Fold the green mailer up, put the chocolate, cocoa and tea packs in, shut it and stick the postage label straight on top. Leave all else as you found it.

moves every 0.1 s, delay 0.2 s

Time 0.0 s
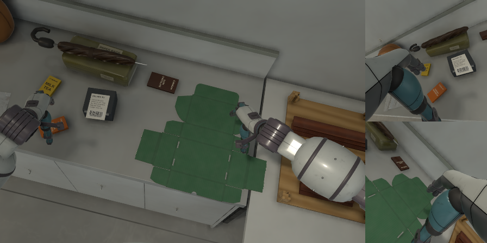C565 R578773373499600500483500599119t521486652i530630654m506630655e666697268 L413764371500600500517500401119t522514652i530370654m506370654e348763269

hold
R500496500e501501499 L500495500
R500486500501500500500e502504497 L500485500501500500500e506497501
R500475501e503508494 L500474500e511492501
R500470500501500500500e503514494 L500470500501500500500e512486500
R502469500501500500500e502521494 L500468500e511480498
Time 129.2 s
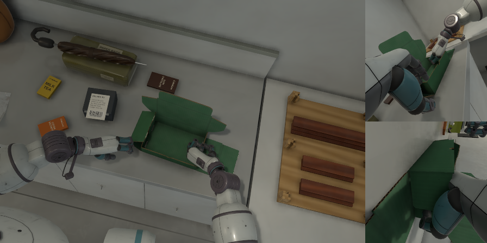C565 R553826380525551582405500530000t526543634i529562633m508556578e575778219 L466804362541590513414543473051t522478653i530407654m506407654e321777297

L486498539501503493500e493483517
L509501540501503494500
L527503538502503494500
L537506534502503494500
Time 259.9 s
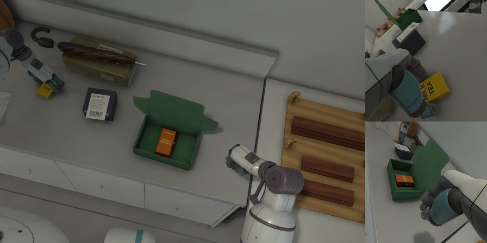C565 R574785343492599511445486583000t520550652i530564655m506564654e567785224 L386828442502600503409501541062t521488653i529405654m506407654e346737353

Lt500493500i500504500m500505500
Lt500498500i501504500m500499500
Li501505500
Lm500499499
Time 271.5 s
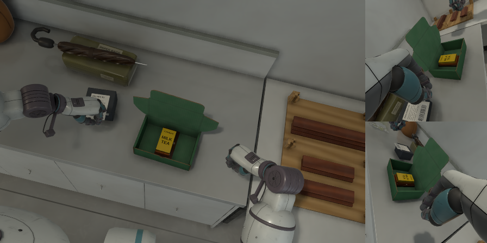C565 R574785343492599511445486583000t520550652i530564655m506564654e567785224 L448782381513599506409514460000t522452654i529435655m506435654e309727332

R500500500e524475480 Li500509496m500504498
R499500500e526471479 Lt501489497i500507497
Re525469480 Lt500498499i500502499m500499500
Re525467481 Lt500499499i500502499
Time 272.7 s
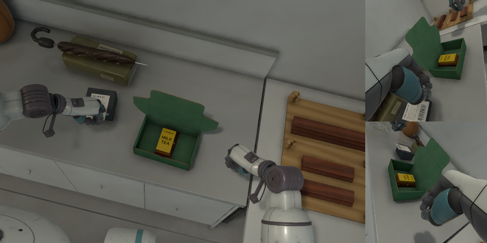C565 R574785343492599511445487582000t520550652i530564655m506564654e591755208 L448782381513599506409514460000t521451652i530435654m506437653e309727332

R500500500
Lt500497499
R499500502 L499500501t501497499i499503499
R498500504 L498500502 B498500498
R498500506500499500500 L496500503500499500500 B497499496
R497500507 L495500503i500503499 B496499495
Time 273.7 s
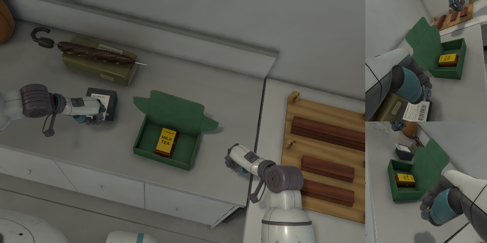C565 R574785343492599511445486582000t520550652i530564655m506564654e593754208 L448782381513599506409514461000t521450653i530435655m506437653e309727331

R492500517500498500500 L490500509500498500500t500498499i500502499 B492499489
R492500519501498500500 L489500509500498500500e494493497 B491499488
R492500520501498500500 L488500510500498500500 B490499488
R491500521500497500500 L487499511500497500500 B490499487
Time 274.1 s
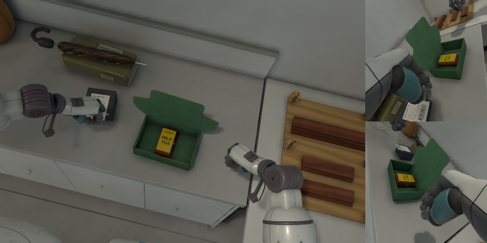C565 R573785343492599511445487582000t520550652i530564655m506564654e596752208 L448782381513599506409514461000t521450652i530435654m506437653e310725330

R490499523500497500500 L486500511500497500500 B489498487
R490500524500498500500 L486500512500497500500 B489498486
R491500524501498500500 L486500512500497500500 B489498486
R491500523501497500500 L487499512500497500500 B488499486
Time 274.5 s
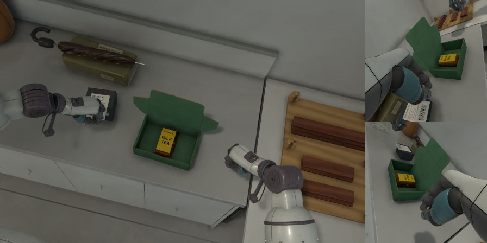C565 R573785343492599510445487582000t520550652i530564655m506564654e599750207 L448782381513599505409514460000t521450652i530435654m506437653e311723328

R490500523501497500500 L486500512500497500500 B488499486
R490499523500497500500 L485500512500497500500 B489498486
R490499523500498500500 L486500512 B489498486
R491500524501498500500 L488500512500498500500t501497500i500503500 B489498486
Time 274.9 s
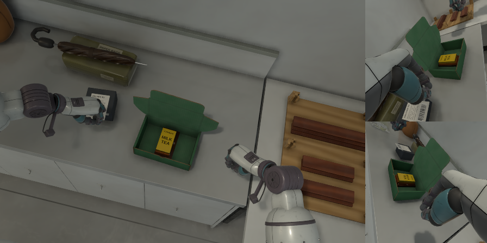C565 R573785343492599511445487582000t520550652i530564655m506564654e599750207 L448782381513599505409514460000t521450652i530435654m506437653e311722326

R492501522501497500500 L488500511500497500500 B489499487
R492500520 L487500510501497500500i500503499 B490499488
R491499519500498500500 L488500509501497500500 B491499488
R492500519500498500500 L489500509500498500500 B492499489
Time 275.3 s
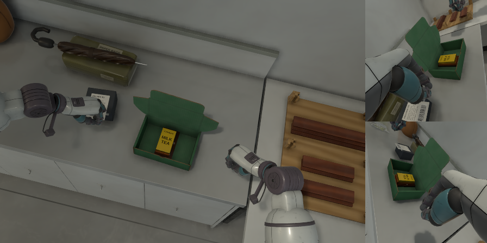C565 R574785343492599511445486582000t520550652i530564655m506564654e598753207 L448782381513599505409514461000t521450653i530435655m506437653e312721325

R494500518500498500500 L491501509500498500500 B492499490
R495501515500498500500 L492501508 B493499491
R495500512 L492500506500499501500t500498499 B494499492
R495500510 L493499505500499500500 B495499494
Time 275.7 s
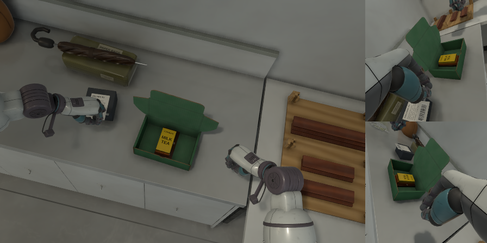C565 R574785343492599511445487583000t520550652i530564655m506564654e595756207 L448782381513599506409514461000t521450653i530435655m506437653e313720324

R497500509500499500500 L495500505500499500500 B496499495
R498500507 L496501504500499500500 B497499496
R498500505 B498500497
L499500501
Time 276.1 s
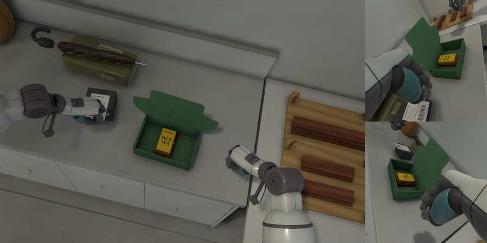C565 R574784343492599511445487583000t520550652i530564655m506564654e594757208 L448782381513599506409514461000t521450653i530435655m506437653e314719323

hold
hold
hold
hold
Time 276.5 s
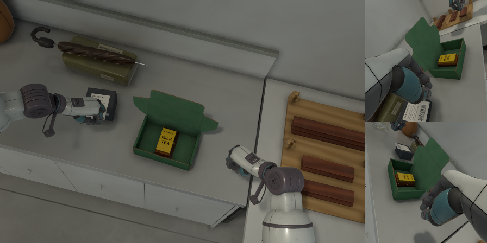C565 R574784343492599511445487583000t520550652i530564655m506564654e594757208 L448782381513599506409514461000t521450653i530435655m506437653e313719323

R483496512 L501500500
R464492524500501500500 L502500500
R455489530499503500500
R456487530499507499500
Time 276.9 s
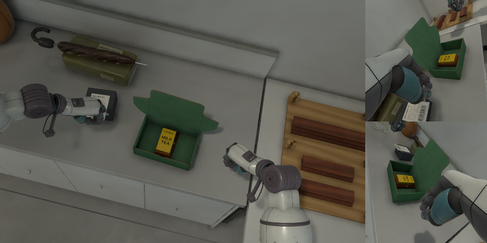C565 R566783347492599511446487583000t520550652i530564655m506563654e593759213 L449781381513599506409514461000t521450653i530435655m506437653e314719324

R458482528499512499500
R460478524498516500500 L500499500500499500500
R462473521498518500500e485510538
R463469520498519499500
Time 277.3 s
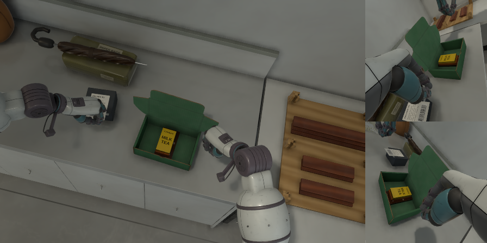C565 R548776359494599509459490591000t520550652i530564655m506563654e588763228 L449782381513599506409514461000t521450653i530435655m506437653e314719324

R463467520498519499500
R463466520498518499500
R466468523498518499500
R471470529498519499500
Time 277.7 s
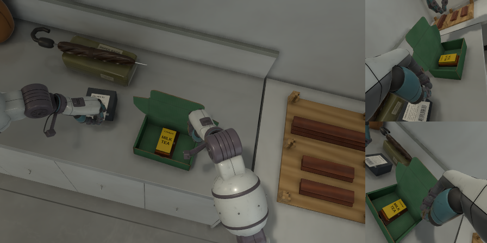C565 R532762366497600506485494599000t520550652i530564655m506563654e580765247 L449781381513599506409514460000t521450653i530435655m506437653e314719324

R482478539497519499500
R494487548497518499500
R504496552497518499500
R509500549498517499500
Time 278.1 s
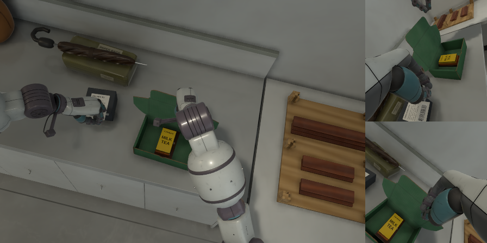C565 R523752382499600502513498599000t520550652i530564655m506563654e568761271 L448782381513599506409514460000t521450653i530435655m506437653e314719324

R507501530499511499500
R503501510
hold
hold
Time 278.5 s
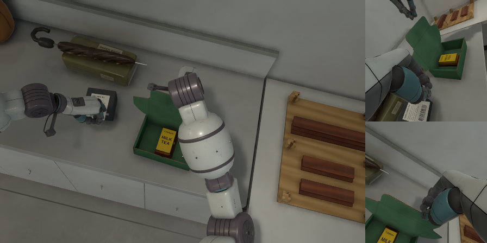C565 R525753395500600499529501596000t520550652i530564655m506563654e562757282 L448782381513599506409514460000t521450653i530435655m506437653e314719324

hold
hold
R500501502 L500501501
L501501500
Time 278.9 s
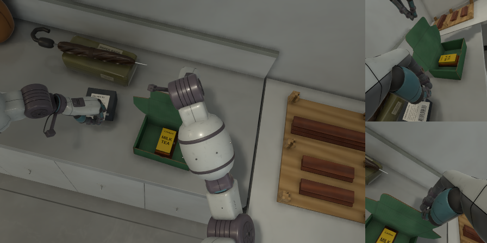C565 R525752395500600500529500596000t520550652i530564655m506563654e562757282 L449782381513599506409514460000t521450653i530435655m506437653e314719324

hold
R499500500
hold
hold
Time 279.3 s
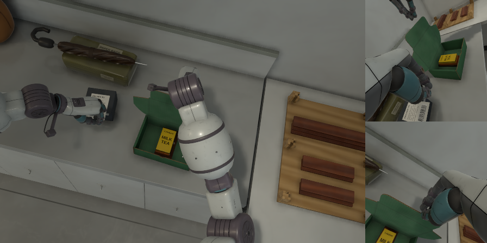C565 R525753395500600500529500596000t520550652i530564655m506563654e562757282 L449782381513599506409514460000t521450653i530435655m506437653e314720324

R500507500
R500514500
R500519501
R499517500501500500500
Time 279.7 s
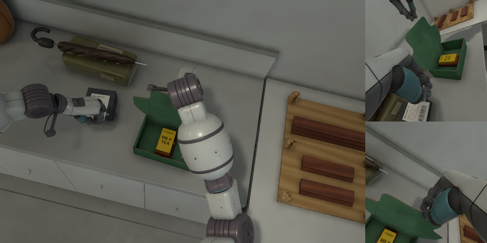C565 R525755395500600500529500596000t520550652i530564655m506563654e561759281 L449782381513599506409514460000t521450653i530435655m506437653e314720324

R496511491506500498500
R493510482511500497500t501503500
R493511479514500495500
R493513480516499494500
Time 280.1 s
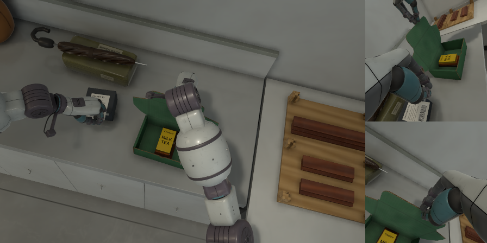C565 R524758392503600509529491595000t520549653i530563654m506561653e563763274 L449782381513599506409514460000t521450653i530435655m506437653e314720324

R493516480517499494500
R493520480517500495500
R493525481517500495500
R494530483516500494500
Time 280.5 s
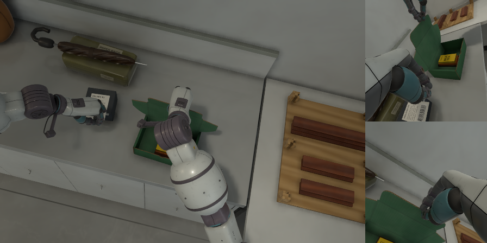C565 R522760384510593535527464589000t520550653i530564654m506562653e566773257 L449782381513599506409514460000t521450653i530435655m506437653e314720324

R494533486515500495500e498522452
R495529488514500495500 L504499502
R496528491512500496500 L520504497502497497500
R497529494509500497500 L537512491503494495500
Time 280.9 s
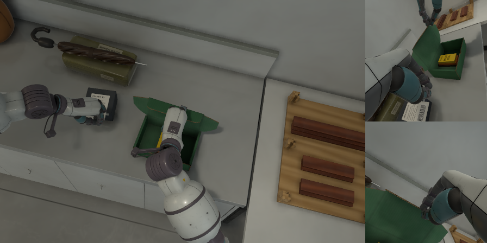C565 R520770378516582555524443578000t520550653i530565655m506563654e566782238 L449782381513599506409514460000t521450653i530435655m506437653e314720324

R499523497505499498500i500495499m500497500 L547516488504492494500
R500510501501499499500 L549516489505491493500
R502489506494500502500 L549516489505491493500
R502471508487500504500e512481536 L548517488505491493500
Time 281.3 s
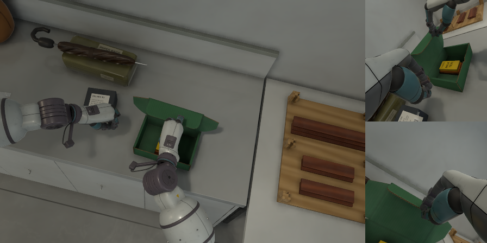C565 R519777376518577562521436573000t520550653i530564655m506562654e564787229 L467787378520597513415523452000t521450653i530435655m506437653e324732327

R501456505485500505500i500497499e515474545 L548516488506491493500
R500453502486500504500t501501499i500500499m500502500e511474545 L548517488506492493500
R503461512487500504500e504477548 L548518487505492494500
R507471528488500504500t501502499e498476552 L548518490505491494500
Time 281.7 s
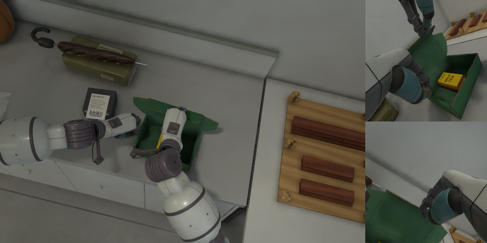C565 R519762378514587547525451584000t520549653i531563655m506562654e568778246 L488793374527594522424534444000t521450653i530435655m506437653e340752326

R510488542487500504500t501503499i500499500e493478551 L546523498505491493500
R512499550487500504500e489479548 L543526508506491493500
R513508552488500504500t501503500i499497500e487480544 L539530515506491493500
R513512548489500504500i499497499e487481539 L534531517505492493500
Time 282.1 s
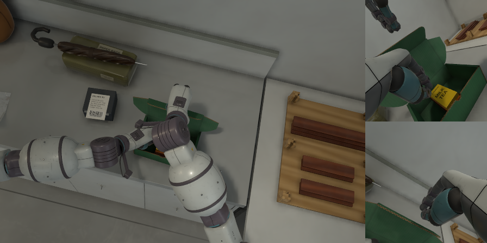C565 R523756393509595529527469591000t521550652i531564655m506563654e564768267 L507802374532590531435545438000t521450653i530435655m506437653e359772320

R509526533489500504500e487490525 L521528511504495496500
R505540518489500504500i500498499e489499512 L508524504
R502550507489500504500e490506503 L500522500
R500548501490500503500e491508499 L499521499
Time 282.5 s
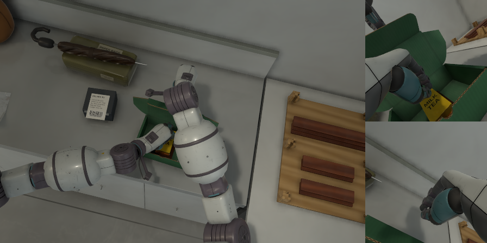C565 R526766407504599512528488595000t521550653i530564655m506563654e559763279 L517813380534586538443551436000t521450653i530435655m506437653e371782313

R497529492496501501500e498510491 L500513500
R495509483503501500500t501502499i500498499 Lt502488496i499512495m500504498
R494502478505500499500 L500510501t504476490i499520491m501509496
R495499479505500498500 Lt505471486i499525488m501511494
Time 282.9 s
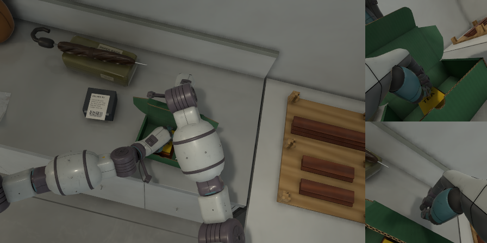C565 R524779403501600505529495596000t521550653i530564655m506563654e557767276 L516816379535585539443552436000t521445651i530434655m506436654e371783311

R494500482504500498500 Lt505473486i497523489
R494502482504500499500 Lt504480489i495518491m500510495
R493504480505500499500 Lt505485493i499520492m500509496
R492507476505500498500t500501499 Lt506489496i502519494m501508497
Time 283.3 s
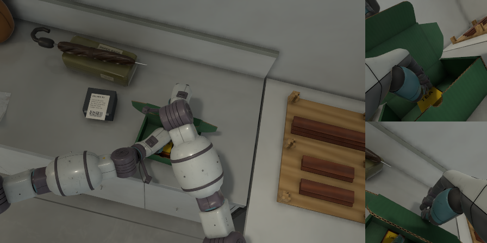C565 R522779395504599512528487595000t521551653i531565655m506563654e560772267 L517817379534586539443552436000t517441649i527435654m505436654e371784310

R491510473506500498500 Lt507489496i504515494m502507497
R492511476505500498500t501506498i500494498m500498499 Lt507488496i502516493
R500502500500500500500t502510497i499492497m500497498 Lt506487495
R511490524494500503500t502515494i499489495m500495497e501484526 L499502500i499517493m501508496
